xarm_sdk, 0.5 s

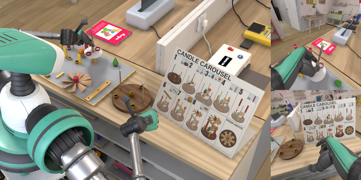R 423 -106 124, 18 65 -74, 97 -26 1, 51, tips 15 1 124, 15 92 126, 6 44 74, -10 40 66, -21 39 60. L 556 430 129, 61 -20 -77, -30 -95 0, 1, tips 14 -34 124, 16 -56 126, 7 -44 66, -10 -41 58, -21 -40 53. Base. Camera -289 -935 1277, 47 57 -68, 77 -64 -1
right.set_servo_cartesian([423.0, -106.1, 123.6, 179.3, -42.1, 75.3])
right.set_gripper_position(456)
right.move_thumb(15.4, 1.2, 124.3)
right.move_index(15.2, 91.7, 125.8)
right.move_middle(6.2, 43.7, 74.3)
right.move_ring(-9.7, 40.1, 66.3)
right.move_little(-21.4, 39.1, 59.8)
left.set_servo_cartesian([556.3, 429.9, 128.6, 179.6, -40.1, -17.2])
left.set_gripper_position(12)
left.move_thumb(14.1, -33.7, 123.9)
left.move_index(15.9, -56.0, 126.2)
left.move_middle(6.5, -44.1, 65.7)
left.move_ring(-9.7, -40.9, 58.1)
left.move_little(-21.2, -39.9, 53.1)
base.move(0.0, 0.0, 0.0)

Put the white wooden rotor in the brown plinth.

right.set_servo_cartesian([422.9, -106.2, 123.5, 179.3, -42.1, 75.3])
right.set_gripper_position(452)
right.move_thumb(15.4, 1.3, 123.8)
right.move_index(15.3, 91.9, 125.8)
right.move_middle(6.2, 44.0, 74.7)
right.move_ring(-9.8, 39.4, 65.9)
right.move_little(-20.8, 39.1, 60.3)
left.set_servo_cartesian([556.4, 429.9, 139.2, 179.6, -40.1, -17.2])
left.set_gripper_position(0)
left.move_thumb(19.1, -57.7, 113.9)
left.move_index(21.6, -29.4, 113.4)
left.move_middle(6.6, -45.2, 62.3)
left.move_ring(-10.6, -42.7, 55.5)
left.move_little(-21.2, -40.9, 51.1)
base.move(-0.2, -0.1, 0.0)
